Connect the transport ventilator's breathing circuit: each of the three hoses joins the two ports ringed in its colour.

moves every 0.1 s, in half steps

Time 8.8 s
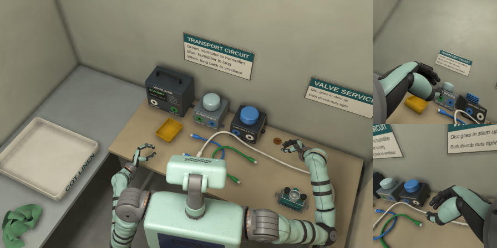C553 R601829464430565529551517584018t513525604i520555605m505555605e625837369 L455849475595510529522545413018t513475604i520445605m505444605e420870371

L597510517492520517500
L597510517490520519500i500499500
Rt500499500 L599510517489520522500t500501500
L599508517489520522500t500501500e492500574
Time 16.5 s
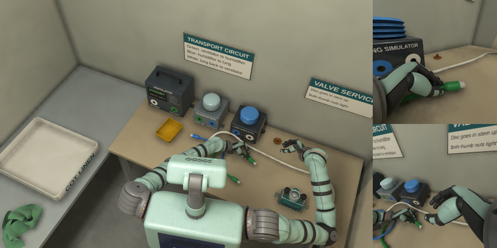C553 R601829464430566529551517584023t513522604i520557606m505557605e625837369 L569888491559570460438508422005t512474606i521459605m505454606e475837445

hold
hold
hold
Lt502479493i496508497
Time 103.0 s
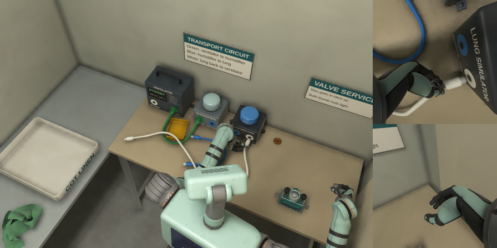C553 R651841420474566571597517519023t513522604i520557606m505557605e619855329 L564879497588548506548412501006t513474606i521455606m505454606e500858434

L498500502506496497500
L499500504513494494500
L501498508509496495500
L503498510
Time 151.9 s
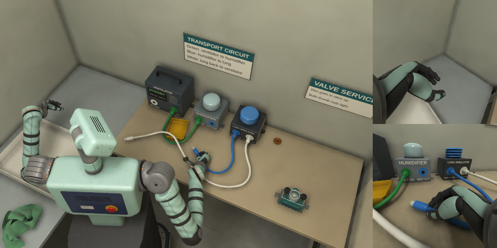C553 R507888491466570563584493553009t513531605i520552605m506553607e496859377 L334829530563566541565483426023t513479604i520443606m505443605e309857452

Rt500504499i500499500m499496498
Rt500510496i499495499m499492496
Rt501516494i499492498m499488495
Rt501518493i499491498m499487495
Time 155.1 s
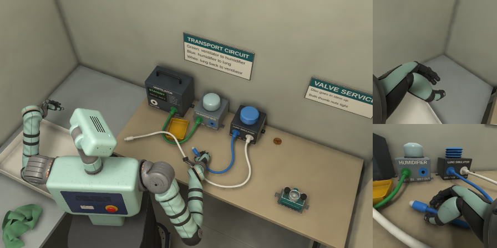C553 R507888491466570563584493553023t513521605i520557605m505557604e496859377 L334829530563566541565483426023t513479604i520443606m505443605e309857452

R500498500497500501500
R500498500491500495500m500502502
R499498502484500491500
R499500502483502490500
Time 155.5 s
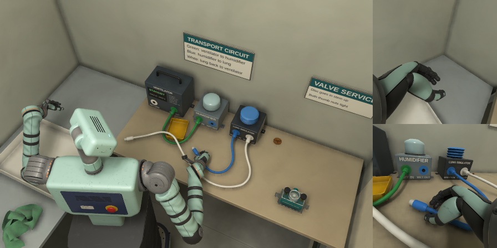C553 R507888491470577557584493554023t513521605i520557605m505558605e497860379 L334829530563566541565483426023t513479604i520443606m505443605e309857452

R499500502484502491500
Rm500501501
R501502498497500498500
Rt500501500m500500501
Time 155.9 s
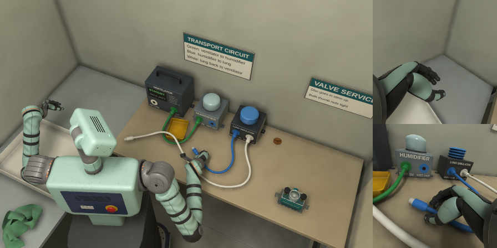C553 R506888491473581553584493554024t513521605i520557605m506558606e497861381 L334829530563566541565483426023t513479604i520443606m505443605e309857452

Rt500506500i500496500m500495500
Rm499494500
Rt500505500i500496500m499493499
R500502500t500505500i500496500m499493499
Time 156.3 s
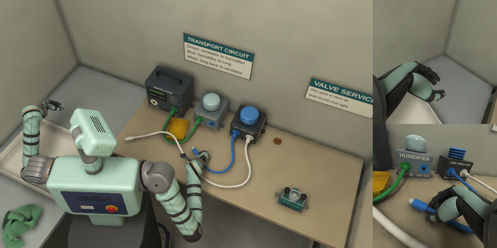C553 R507888491474581553584492554015t513526605i520553605m506556606e497861381 L334829530563566541565483426023t513479604i520443606m505443605e309857452

Rt500505500i500496500m499493499
Rt500505500i500496500m500494500
Rt500505500i500495500m500494500
Rt500506500i500495500m500494500
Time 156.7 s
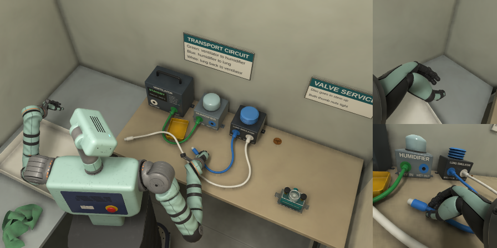C553 R507888491474581553584492554009t513529605i520550606m506551606e497861382 L334829530563566541565483426023t513479604i520443606m505443605e309857452

Rt500507499i500494499m499493499
Rt499503499i500492499m499492499
Ri499492499m499491498
Ri499492499m499496498
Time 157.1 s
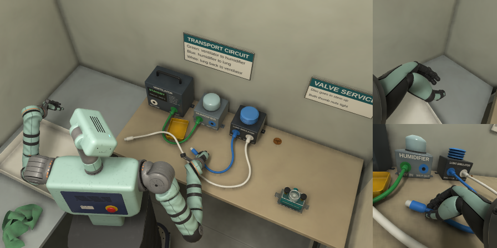C553 R507888491474581553584492554007t513527606i521545606m506549607e497861382 L334829530563566541565483426023t513479604i520443606m505443605e309857452

Rt500511497i498497498m499494497
Rt500517495i498496498m499493496
Rt501522493i498494497m499490496
Rt502523493i498494497m499490496
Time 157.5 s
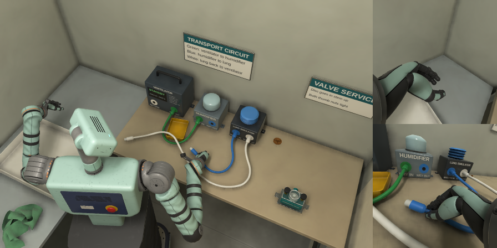C553 R507888492474581553584492554005t513527606i520543606m506548606e497861382 L334829530563566541565483426023t513479604i520443606m505443605e309857452

Ri498494497
Ri498493497
Rt502523493m498490496
Rt502523492
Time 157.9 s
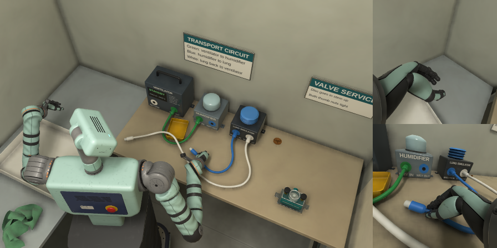C553 R507888491473581553584492554005t513528606i520543606m506548607e497861382 L334829530563566541565483426023t513479604i520443606m505443605e309857452

Rm499489495
Rt502523492i498492497
R501504498
hold
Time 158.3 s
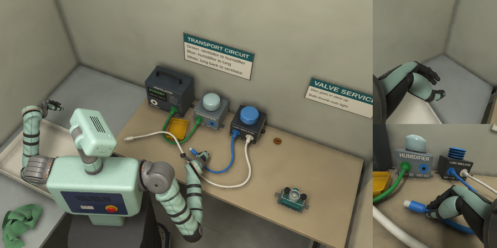C553 R507888491473581553584493554004t513529606i520543606m507548607e497861382 L334829530563566541565483426023t513479604i520443606m505443605e309857452

hold
R500482500499504502500
R499464502499508502500
R501458505500518500500t501521493i498494497
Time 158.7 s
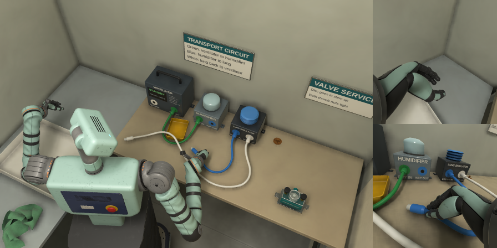C553 R507883492475581553587493550004t513529606i520542605m507548607e496862383 L335829530563566541565483426023t513479604i520443606m505443605e309857452

R502460508501528503500t501517495i499496498m498492496
R503466515501532503500t500515496i499497499m498492497e450536550
R506474522499534502500e453534560
R510484527499534502500e464528565
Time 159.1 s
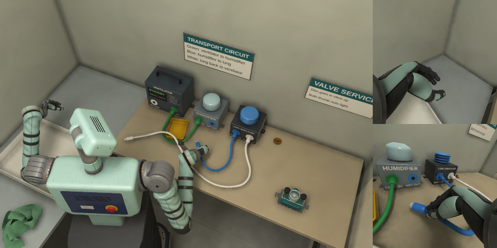C553 R508877495486580558595495530003t512528607i520540605m506548607e486869393 L334829530563566541565483426023t513479604i520443606m505443605e309857452

R511490529501534503500t501516496e478520566
R510494531501534503500e485516565
R510496531499534502500e488512565
R511498529499534502500e488508565
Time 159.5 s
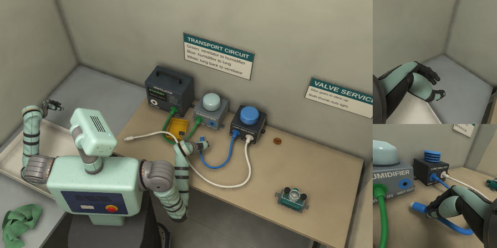C553 R511876504502581559600497501003t512529607i520540605m506548607e482873408 L334829530563566541565483426023t513479604i520443606m505443605e309857452

R511500529501534503500e486504564
R510500531501534503500i499498499e488502565
R510500531499534502500e488498567
R511500532499532502500e480496569
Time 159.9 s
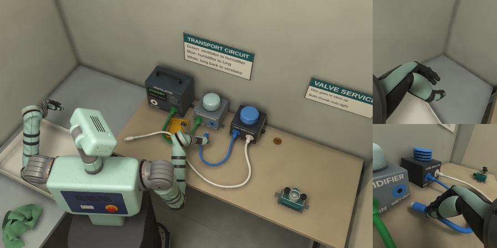C553 R513877510514581557597499478002t512529607i520539605m506548607e479873422 L334829530563566541565483426023t513479604i520443606m505443605e309857452

R514498536499530502500t501516495e475492571
R514496539500520500500t501516496
R516496535500508500500
R511496520
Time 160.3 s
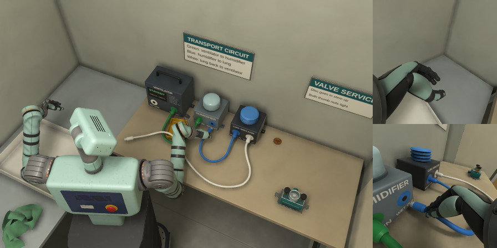C553 R517877519522581554593500463002t512529607i519538604m506548607e476871435 L334829530563566541565483426023t513479604i520443606m505443605e309857452

R504496505
hold
hold
hold
hold
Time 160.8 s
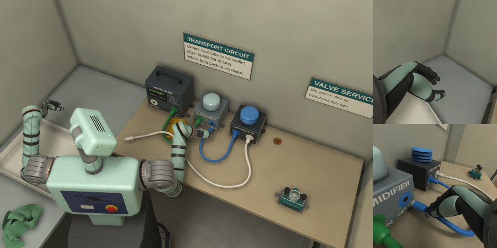C553 R517877519522581554593500463001t512529607i518537604m506549607e477871436 L334829530563566541565483426023t513479604i520443606m505443605e309857452

hold
R501500498
hold
hold
hold
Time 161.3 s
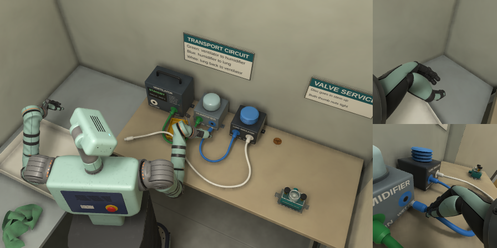C553 R517877519522581554593500463001t512529607i518537604m506549607e477871436 L334829530563566541565483426023t513479604i520443606m505443605e309857452

R502498497512496495500
R500498496523492488500
R499498497526490487500
R499498497525490489500e538502455
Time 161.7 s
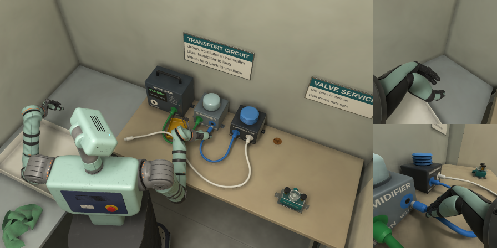C553 R517877519524573564594498467001t512529607i519537604m506549607e481872428 L334829530563566541565483426023t513479604i520443606m505443605e309857452

R499498497516492493500
hold
hold
hold
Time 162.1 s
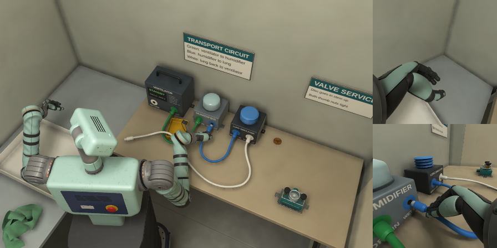C553 R517877520524566571596497471001t512529607i519537604m506549607e485872425 L334829530563566541565483426023t513479604i520443606m505443605e309857452

hold
R500496500503498499500
R502496504503496499500
R505496507
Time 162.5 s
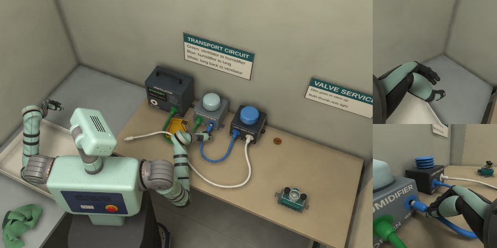C553 R517877520523565572596497472001t512529607i519537604m506549607e485872424 L334829530563566541565483426023t513479604i520443606m505443605e309857452

R507498509
R506498510
R505496507
R502496504
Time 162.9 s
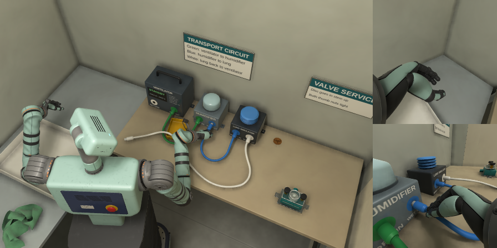C553 R518877522523565572596497472001t512529607i519537604m506549607e486872426 L334829530563566541565483426023t513479604i520443606m505443605e309857452

R502498501t501516495m499491496
Rt501518495i500501500m499490496
Rt501519494i500500499m499489495
R502498501t502521493i500499499m499488495
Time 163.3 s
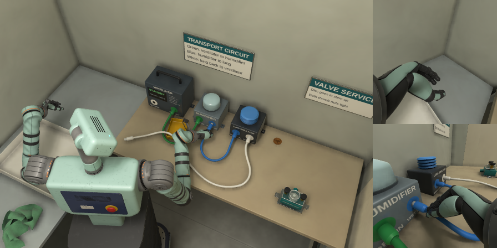C553 R518877523523565572596497472000t512529607i518536603m505548607e486871427 L334829530563566541565483426023t513479604i520443606m505443605e309857452

R505498507t502523492
R509500517i500499499
R511500520
R512502523m500488495
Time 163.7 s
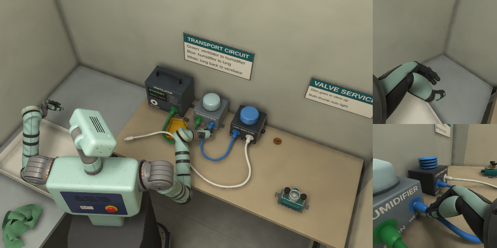C553 R519877525523566572596497472000t511530606i518535603m504548607e487871429 L334829530563566541565483426023t513479604i520443606m505443605e309857452

R510502522
R509502524
R509506524
R513508521
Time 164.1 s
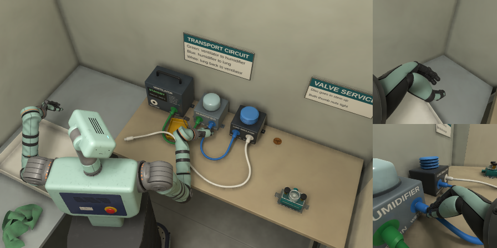C553 R520877526523566572596497472000t511530606i518535603m505548607e487871430 L334829529564565541565483426023t513479604i520443606m505443605e309857452

R514506520
R514502520
R508500514
R505498512
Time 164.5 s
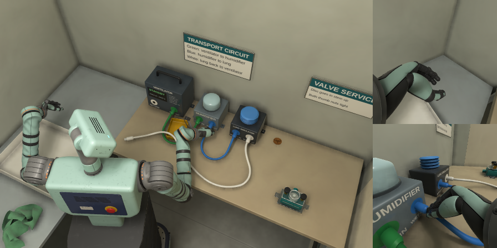C553 R520877526523566572596497472000t511529606i518535603m505548607e487871431 L334829529563566541565483426023t513479604i520443606m505443605e309857452

R501498505
R498498496e506500490
R497498494e504500489
R497496494
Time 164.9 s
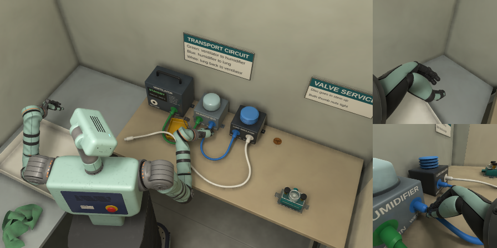C553 R520877525523566572596497472000t512529607i518535603m505548607e487871429 L335829530563566541565483426023t513479604i520443606m505443605e309857452

hold
R498496496
R498496496
hold
hold
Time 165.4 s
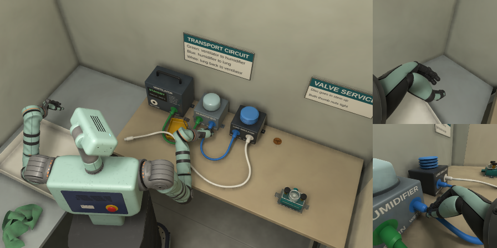C553 R520877525523565572596497472000t512529607i518535603m506548607e487871428 L335829530563566541565483426023t513479604i520443606m505443605e309857452

Rt501516495i501505502m499493496
Rt501503498i502513503m500502498
Rt500493498i501518502m500508498
R499496495t500491498i502519502m500508498
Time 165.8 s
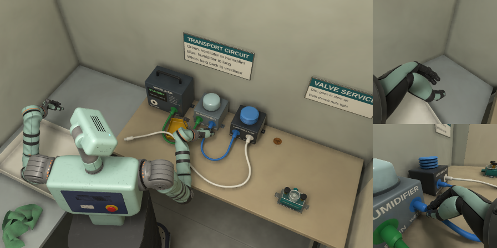C553 R519877525523565572596497472004t513530605i519542605m505552606e487871428 L334829530563566541565483426023t513479604i520443606m505443605e309857452

Rt500490499i501520500
Rt500495499i500510499m500503500
Rt500498500i500503499
Ri500499500
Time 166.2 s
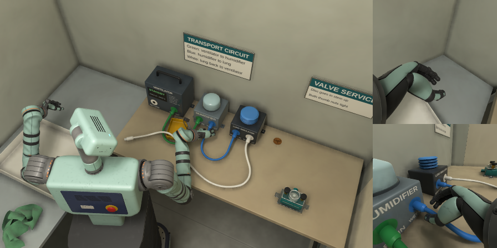C553 R519877524523565572596497472024t513521604i520558605m505558605e487871428 L334829530563566541565483426023t513479604i520443606m505443605e309857452

hold
Ri500499500
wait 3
R501494498
R501476494
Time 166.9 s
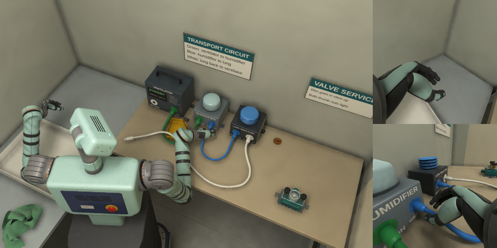C553 R519876524523565572596497472024t513521605i520557605m505558605e487871428 L334829530563566541565483426023t513479604i520443606m505443605e309857452

R500456488501498498500
R490438482502492497500
R474432480504486493500e505500491
R459452487506478490500e519498479
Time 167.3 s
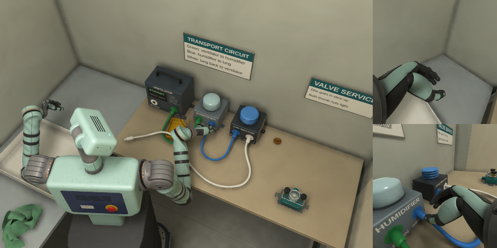C553 R516865521520564574597495478024t513521605i520557605m505558605e487871427 L334829530563566541565483426023t513479604i520443606m505443605e309857452

R449478496504470489500e528496468
R450492498504466489500e536492463
R453498500504464489500e543488463
R455500501505462491500e547484467
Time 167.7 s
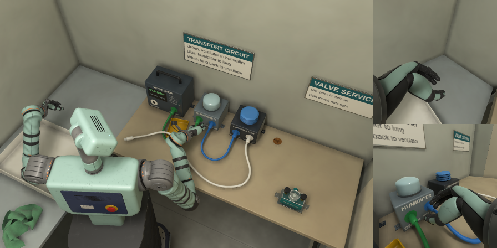C553 R503862521504560580599485506024t513521605i520557605m505558605e494870419 L334829530563566541565483426023t513479604i520443606m505443605e309857452

R456498500505462491500e549482471
R456498500505464491500e549478475
R455498501505464491500
R455498501504462493500
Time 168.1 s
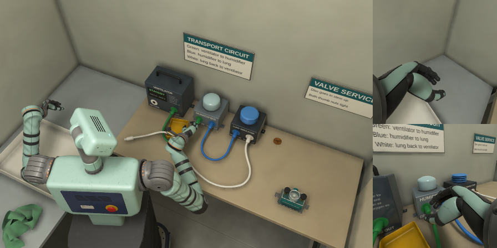C553 R493862522486557581592478532024t513521605i520557605m505558605e504865414 L334829530563566541565483426023t513479604i520443606m505443605e309857452

R455498501506462494500
R455498501507462492500e550468494
R455498501506462494500e550466502
R457498502505462496500e544466507
